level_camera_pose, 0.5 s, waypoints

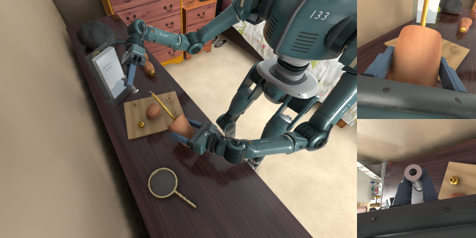R -201 427 482, -15 47 -87, -60 66 46, 17. L -16 550 362, -81 17 56, 58 15 80, 75. Camera 1520, -4 81 59, 100 5 0
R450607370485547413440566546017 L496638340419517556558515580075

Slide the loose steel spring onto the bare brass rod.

R455600363497541409451579537011 L495637339412509547548504588063
